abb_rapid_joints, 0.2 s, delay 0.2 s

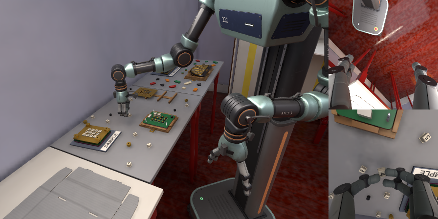R joints 21 9 65 9 -86 -70, 529 -315 55, 0 0 -100, 40 91 0, 6, tips 0 -15 130, 12 11 132, -12 6 129. L joints -28 5 128 4 -99 -75, 263 250 115, 0 0 -100, -21 98 0, 126, tips 0 75 145, 12 -74 147, -12 -74 147. Torso joints 924. Base. Camera 546 602 621, -21 -82 -53, -96 28 -6
T_ROB_R: MoveAbsJ [21.5,9.2,64.6,8.6,-86.1,-70.1], vmax, fine, tool0;
T_ROB_R: g_MoveTo 6.0;
T_ROB_R: Set_thumb [0.0,-14.7,129.8];
T_ROB_R: Set_index [11.5,11.0,132.0];
T_ROB_R: Set_middle [-11.5,5.8,129.4];
T_ROB_L: MoveAbsJ [-28.2,4.5,127.8,3.9,-99.4,-75.0], vmax, fine, tool0;
T_ROB_L: g_MoveTo 126.1;
T_ROB_L: Set_thumb [0.0,75.1,145.4];
T_ROB_L: Set_index [11.5,-74.1,146.5];
T_ROB_L: Set_middle [-11.5,-74.1,146.5];
Set_torso [923.9];
Set_base [0.0,0.0,0.0];

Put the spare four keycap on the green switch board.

T_ROB_R: MoveAbsJ [10.6,7.8,81.9,7.5,-92.5,-23.2], vmax, fine, tool0;
T_ROB_R: g_MoveTo 0.0;
T_ROB_R: Set_thumb [0.0,-12.3,128.1];
T_ROB_R: Set_index [11.5,5.8,129.5];
T_ROB_R: Set_middle [-11.5,5.5,129.2];
T_ROB_L: MoveAbsJ [-28.2,4.5,127.7,3.9,-99.4,-75.0], vmax, fine, tool0;
Set_base [0.0,0.2,0.0];
